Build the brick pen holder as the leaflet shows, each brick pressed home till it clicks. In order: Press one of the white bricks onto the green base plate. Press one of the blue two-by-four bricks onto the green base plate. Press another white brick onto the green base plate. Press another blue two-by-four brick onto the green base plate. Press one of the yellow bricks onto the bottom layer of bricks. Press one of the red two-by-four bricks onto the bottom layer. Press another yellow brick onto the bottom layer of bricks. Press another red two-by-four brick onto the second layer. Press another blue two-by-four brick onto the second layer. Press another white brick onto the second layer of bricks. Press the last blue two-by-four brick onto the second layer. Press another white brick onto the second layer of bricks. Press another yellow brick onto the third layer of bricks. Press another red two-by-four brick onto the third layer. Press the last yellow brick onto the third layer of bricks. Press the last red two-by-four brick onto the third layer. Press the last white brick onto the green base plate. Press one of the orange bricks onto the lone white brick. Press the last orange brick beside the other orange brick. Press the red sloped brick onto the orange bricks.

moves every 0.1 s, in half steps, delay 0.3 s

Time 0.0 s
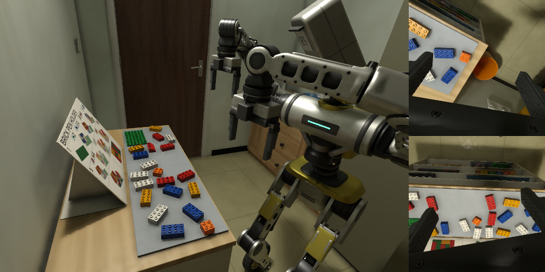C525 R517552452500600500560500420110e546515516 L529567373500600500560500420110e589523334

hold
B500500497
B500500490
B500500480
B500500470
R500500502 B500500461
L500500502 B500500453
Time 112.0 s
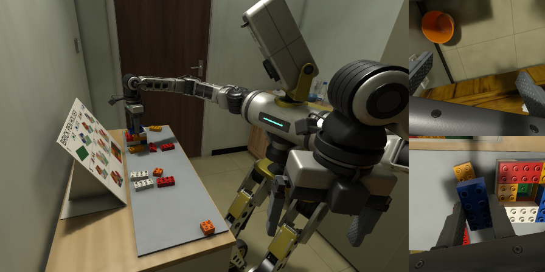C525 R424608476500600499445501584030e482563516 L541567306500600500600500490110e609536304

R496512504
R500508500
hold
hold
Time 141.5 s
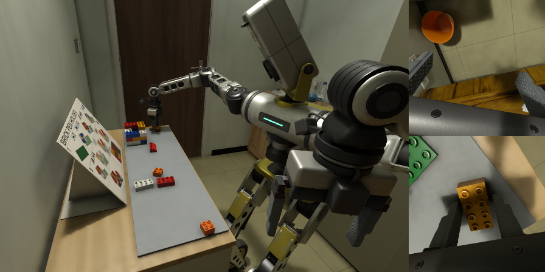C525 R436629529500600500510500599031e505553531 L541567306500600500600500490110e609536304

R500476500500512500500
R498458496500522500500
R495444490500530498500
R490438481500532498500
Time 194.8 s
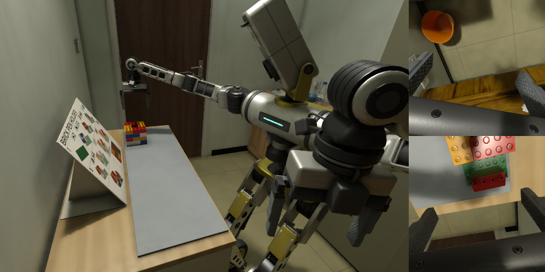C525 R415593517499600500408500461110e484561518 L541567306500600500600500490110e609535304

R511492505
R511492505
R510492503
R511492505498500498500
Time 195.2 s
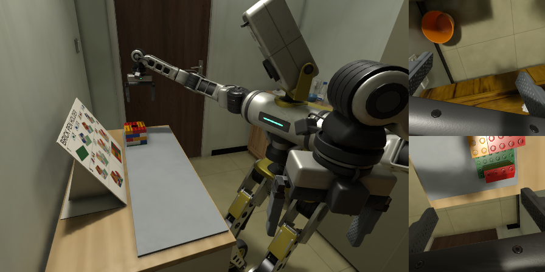C525 R421586519500600500408500461110e487559521 L541567306500600500600500490110e609535304

R511490505
R510488503500500500500e507494505
R510488503e509494507
R510488503e513484509 Le500500502
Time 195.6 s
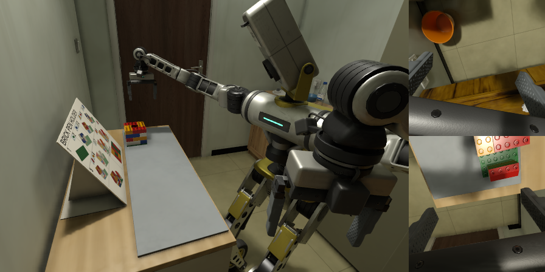C525 R423584520500600499408500461110e489559522 L541567306500600500600500490110e609535304

R515490506e519478512
R525486511e536462520
R529486511e542460522
hold
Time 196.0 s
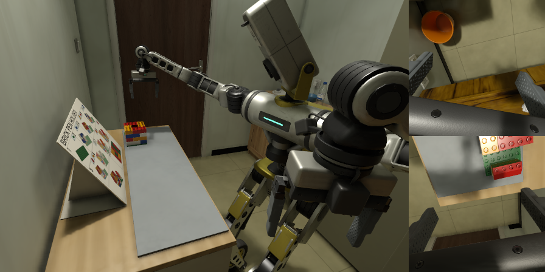C525 R426582521500600500408500461110e491558523 L541568306500600500600500490110e610535304

hold
R500502500
hold
hold
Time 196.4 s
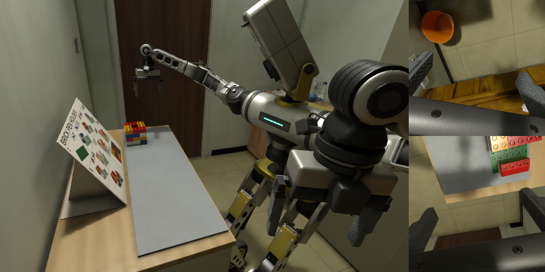C525 R430580523500600500408500461110e497551527 L541567306500600500600500490110e609535304

hold
hold
hold
hold
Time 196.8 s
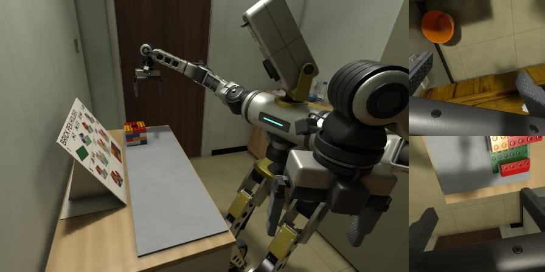C525 R430580523500600500408500461110e497551527 L541567306500600500600500490110e609535304

hold
hold
hold
hold
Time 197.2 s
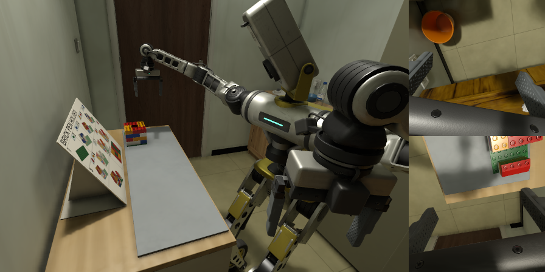C525 R430580523500600500408500461110e497551527 L541567306500600500600500490110e609535304

hold
hold
hold
hold
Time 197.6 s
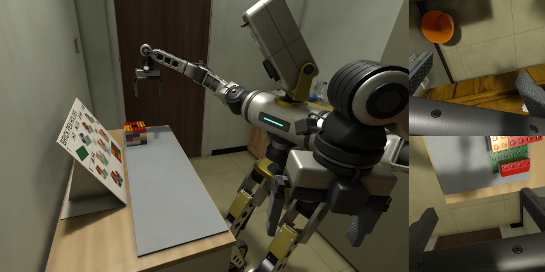C525 R430580523500600500408500461110e497551527 L541567306500600500600500490110e609535304

done
